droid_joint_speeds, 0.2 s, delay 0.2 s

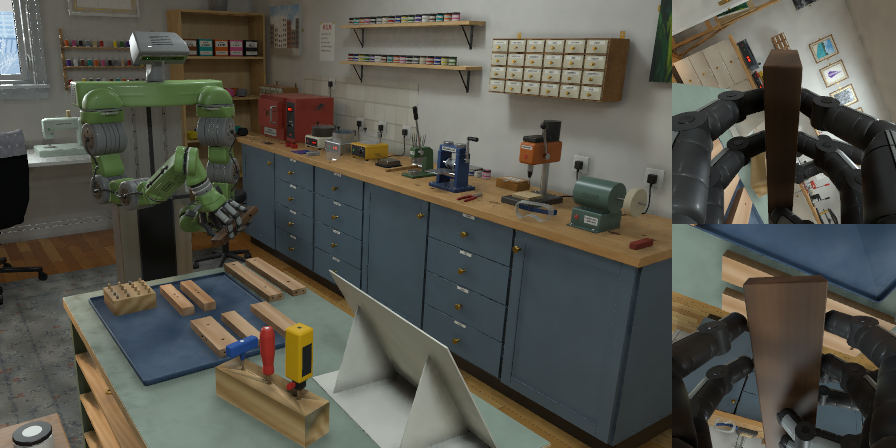R joints -15 5 76 44 147 148 -54, 534 29 206, 4 44 -90, -93 -32 -20, 53, tips 19 -33 145, 18 35 146, -18 35 146, -18 -33 146. L joints -44 -19 11 117 67 72 31, 498 99 234, 93 32 20, -4 -44 90, 12, tips 18 13 145, 18 -15 145, -18 -15 145, -18 13 145. Torso joints 679. Base. Camera 2185 -688 747, -80 54 -28, 56 83 2

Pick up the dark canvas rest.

[0.01, 0.00, 0.03, -0.02, -0.02, 0.03, -0.03, 0.51, 0.000, 0.000, 0.000, 0.000, 0.000, 0.000, 0.000, -0.008, -0.001, 0.000, 0.000, 0.000, 0.00, 0.00, 0.00, 0.00, 0.00, 0.00, 0.00, 1.00, 0.000, 0.000, 0.000, 0.000, 0.000, 0.000, 0.000, 0.000, 0.000, 0.000, 0.000, 0.000, 0.000, 0.000, 0.000, 0.00]
